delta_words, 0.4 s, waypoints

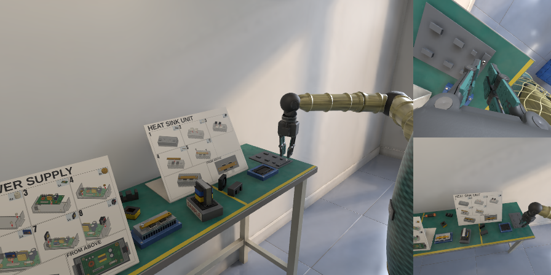R 357 503 1202, 0 100 1, 84 0 -54, 19. Base. Camera 566, -1 33 94, 100 2 0

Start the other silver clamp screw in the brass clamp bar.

R left 1 down 29 B500500500
